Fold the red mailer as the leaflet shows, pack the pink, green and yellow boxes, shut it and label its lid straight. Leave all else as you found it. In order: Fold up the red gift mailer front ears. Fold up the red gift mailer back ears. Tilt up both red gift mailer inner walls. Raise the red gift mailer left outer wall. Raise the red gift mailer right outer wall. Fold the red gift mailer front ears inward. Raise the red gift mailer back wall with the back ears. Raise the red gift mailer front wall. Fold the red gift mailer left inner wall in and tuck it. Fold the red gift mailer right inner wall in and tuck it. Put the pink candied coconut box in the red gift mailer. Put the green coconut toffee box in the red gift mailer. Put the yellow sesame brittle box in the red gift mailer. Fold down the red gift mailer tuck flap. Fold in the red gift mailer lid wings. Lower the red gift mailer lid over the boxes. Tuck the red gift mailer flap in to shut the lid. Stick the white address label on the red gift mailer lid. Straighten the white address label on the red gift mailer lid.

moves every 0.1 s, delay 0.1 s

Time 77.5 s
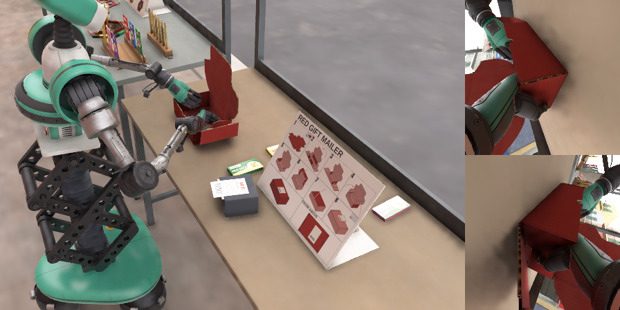C538 R481773639578553533456509589000t517540624i521554626m503549625r488546621l473547608e426740524 L458773688566564539456490590004t513462622i520443623m505442623r487442622l472440609e338730715

L501493501t504479491i500510497l500501500
Lt503480491
L502499502t502476489i499511495m500505498
L502501502t502472487i498513494m500506497
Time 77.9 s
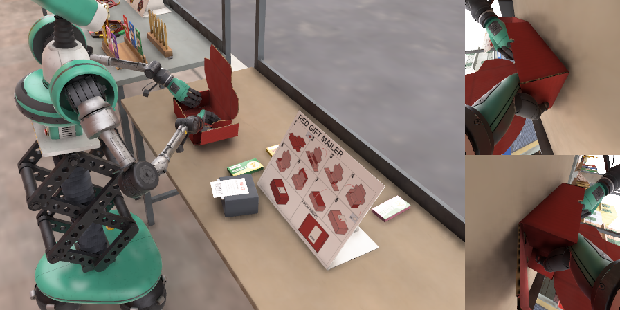C538 R481773639578553534456509589000t518540624i521554626m503549625r488546620l473548608e426740524 L458771688567562540456490589005t515462623i522443624m505443624r487442622l472441609e337729716

L502501502t502471486i498514494
Lt502469485i499516494m500508497r500503500l500502500
Lr501506498
Li499516493
Lm500508496r501506497
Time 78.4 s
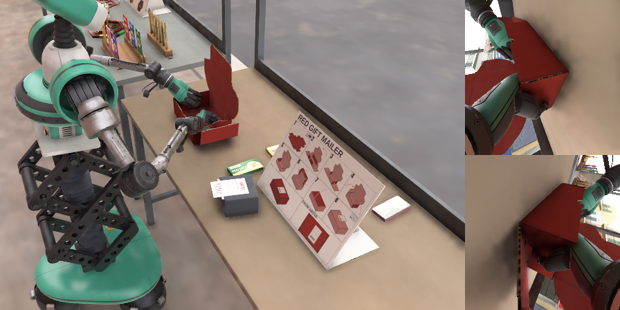C538 R481773639578553534456509589000t518540624i521554626m503549625r488546620l473547608e426740524 L458771688567562540456490589004t515462623i523443624m504443624r488443622l472443609e337730715

L501501502t501472486i498514494m500507497r500505498
L502506502t500477490i500511496m500506498r500503499
L502512502t499480492i500509497m501504498
L502515502t498483493i499507497
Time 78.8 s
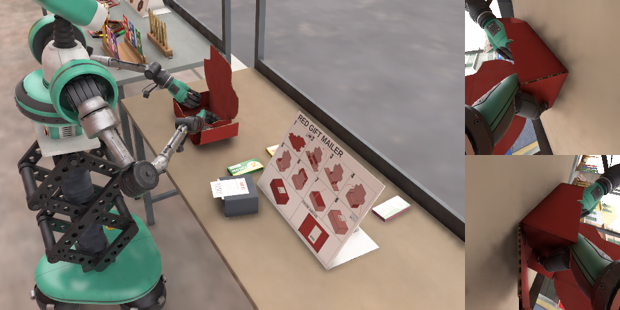C538 R481773639578553533456509589000t518540624i521554626m503549625r488546621l473547608e426740524 L458772688568562539457491590004t515463623i521444624m504444624r487444622l472443609e337730715

L501519502t498484494i499506498m500503499r500502499
L501521503t503485495i500504499m500501500r500503499
L501522503t503486495r500502499
Li500503499
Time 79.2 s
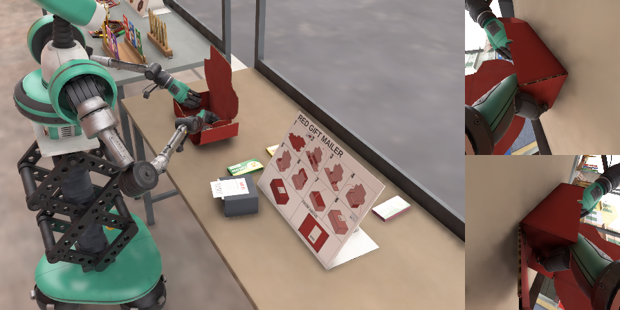C538 R481773639578553533456509589000t518540624i521554626m503549625r488546621l473547608e426740525 L458773688567563539456491590005t513464624i521444624m504444624r487445621l472443609e338730715

Lt503487496
hold
Li500502499
Lt504487496
hold
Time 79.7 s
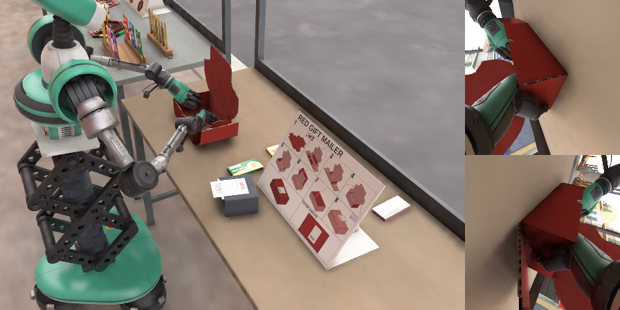C538 R481773639578553533456509589000t518540624i521554626m503549625r488546621l473547608e426740525 L458773688566564538457491590006t512465624i521444624m505444624r487445621l472443609e338730715

L501519503t503490498m499500500
L500513501t501497499i500501500m499500500r500501500
L499506500t500501500i500499500m500499500r500499500l500499500
L499501499t500501500m501499500r500498500l500498500
L499494499t500499500m501500500r500499500l500499500
L496482499t500499500m500499500r500499500l500499500
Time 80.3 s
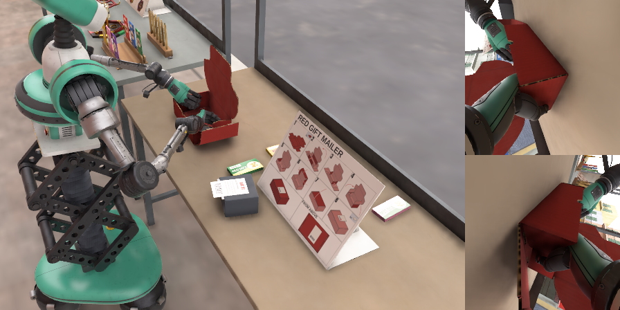C538 R481773639578553533456509589000t517540624i521554626m503549625r488546621l473547608e426740524 L458773688567564538457491590010t512468624i521443624m504443624r487445621l472442609e338730716

L493470497t500500499i500498500m500497500r500498500l500498500
L491462496t501507499i500491500m500490500r500489500l501492500
L491461496t502509499i500488500m500490501r500488500l500490500
L495474498t503508500i500488500
